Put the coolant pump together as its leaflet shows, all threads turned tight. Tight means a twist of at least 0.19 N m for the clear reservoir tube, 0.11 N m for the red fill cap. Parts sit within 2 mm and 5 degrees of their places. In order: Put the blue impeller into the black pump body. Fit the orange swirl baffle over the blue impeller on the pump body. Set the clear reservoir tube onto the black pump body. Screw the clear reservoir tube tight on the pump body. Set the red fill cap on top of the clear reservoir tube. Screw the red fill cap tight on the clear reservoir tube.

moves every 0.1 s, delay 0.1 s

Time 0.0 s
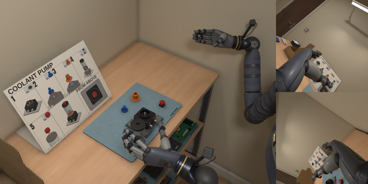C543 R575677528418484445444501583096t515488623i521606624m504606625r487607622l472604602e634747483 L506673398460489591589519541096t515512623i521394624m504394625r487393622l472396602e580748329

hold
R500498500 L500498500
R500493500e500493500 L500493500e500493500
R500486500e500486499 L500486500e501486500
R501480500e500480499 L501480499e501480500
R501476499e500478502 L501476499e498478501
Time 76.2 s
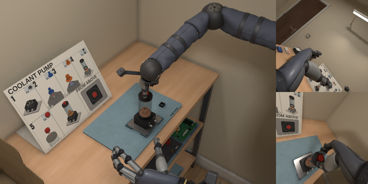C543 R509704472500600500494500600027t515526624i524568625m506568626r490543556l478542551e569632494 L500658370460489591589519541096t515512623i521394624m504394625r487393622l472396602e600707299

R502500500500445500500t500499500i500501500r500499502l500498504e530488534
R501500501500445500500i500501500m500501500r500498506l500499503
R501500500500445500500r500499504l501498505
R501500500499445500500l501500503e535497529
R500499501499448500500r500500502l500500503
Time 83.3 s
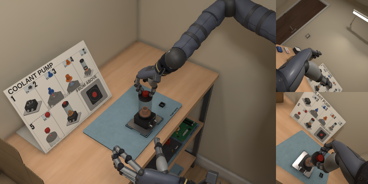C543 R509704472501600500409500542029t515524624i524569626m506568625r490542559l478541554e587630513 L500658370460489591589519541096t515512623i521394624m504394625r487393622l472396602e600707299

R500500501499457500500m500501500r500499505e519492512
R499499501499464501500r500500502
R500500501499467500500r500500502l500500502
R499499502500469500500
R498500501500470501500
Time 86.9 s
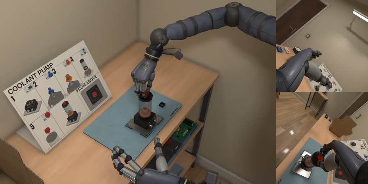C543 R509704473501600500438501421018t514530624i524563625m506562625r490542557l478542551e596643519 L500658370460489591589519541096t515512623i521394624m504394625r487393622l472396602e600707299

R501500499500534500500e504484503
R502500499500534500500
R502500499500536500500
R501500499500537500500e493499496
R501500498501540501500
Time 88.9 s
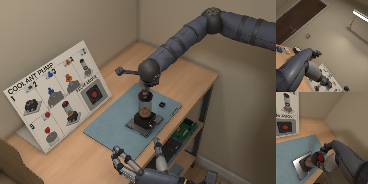C543 R509704472500600500501500600026t514526624i525567625m506567625r490542556l478542551e570636495 L500658370460489591589519541096t515512623i521394624m504394625r487393622l472396602e600706299

R501500501500445500500
R501500501500445500500m500501500r500500501l500499501
R500500500500445500500i499501500m500502500r500498503
R500500500499445500500t500499500r500499506l501498505e536495528
R501499501499447500500t501499500r500499504l500499503
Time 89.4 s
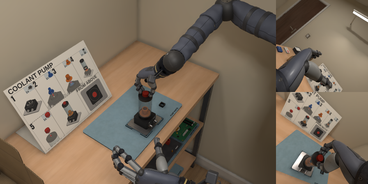C543 R509704472501600501416500555028t514525624i524568625m506568625r491541557l478541552e586633513 L500658370460489591589519541096t515512623i521394624m504394625r487393622l472396602e600706299

R501499501499454501500r500500503l501499506
R500500501499461500500r500500502
R498500501499465500500
R498499501500467500500r500500502l500500502
R499500501500468500500r500500502
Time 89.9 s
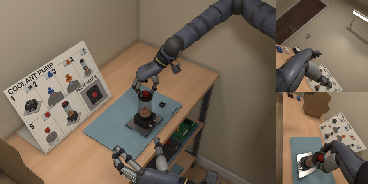C543 R510704472501600500402501482030t515524624i524569625m506569625r491540563l479539558e597631520 L500658371460489591589519541096t515512623i521394624m504394625r487393622l472396602e600706299

R500500501500469501500
R499500501500467501500r499500502e497525498
R500500500500463500500e492536494
R500501499499460500500r500500501e487537489
R500501500500454500500
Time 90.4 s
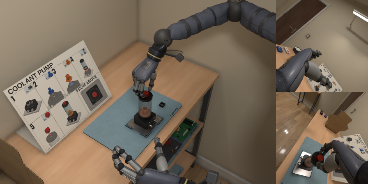C543 R509704473500600501434501425030t515524624i524569625m506569625r490540566l479539560e596641519 L500658371460489591589519541096t515512623i521394624m504394625r487393622l472396602e600707299

R500501500500448500500
R499500499500445500500
R499501499501444500500t500502500i500497500m500498500
R499500500501444500500t500504500i500495500m500496500
R499500500501447500500e457491444
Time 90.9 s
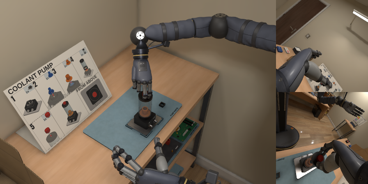C543 R509704473500600499520499402029t515524624i524569625m506569625r490540566l479539560e578649503 L500658371460489591589519541096t515512623i521394624m504394625r487393622l472396602e600707299

R500499500501465500500t500503500i500495500m500496500
R500498500502486500500t500498500i500495500m500496500
R501499502502497500500i500499500m500496500
Rm500496500
Rm500499500
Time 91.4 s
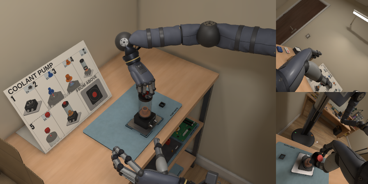C543 R509704472500600499566499425022t515525624i524563626m506563625r490540566l479539560e566646488 L500658370460489591589519541096t515512623i521394624m504394625r487393622l472396602e600707299

Rt500506499i499495499m500498499r500500499l500500499
Rt501513498i499492498m500495498r500500497l500500497
Rt501517496i499490497m500492497l501500497
R500500501500503500500i499490497r500500497
R500501501500520500500t501515496i498489497m499491497r500500497l501501498
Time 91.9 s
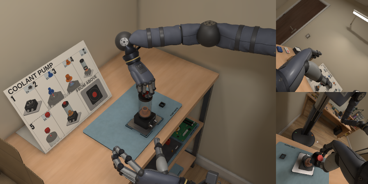C543 R509704473500600500566500425019t515529624i524562626m506562625r490540564l479539557e566646488 L500658370460489591589519541096t515512623i521394624m504394625r487393622l472396602e600707299

R500501501500540500500t502515496i498489497r500500497l500500498
R501501502500552500500r500500497l500500498e541504552
R501501502500555500500r500500497l500500498
R501501501500555500500
R501501501500555501500r500501498l500501498e543496537
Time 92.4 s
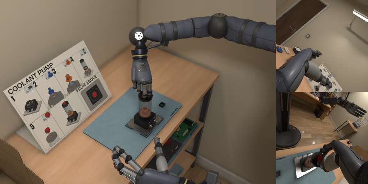C543 R509704473500600501513501401018t514529624i524562626m505561625r490540560l479540555e581648507 L500658370460489591589519541096t515512623i521394624m504394625r487393622l472396602e600706299

R501501501499550501500
R502501501499545501500e526482520
R502501501500541500500r499501499l500501498
R502501500500537500500
R502501500500534500500
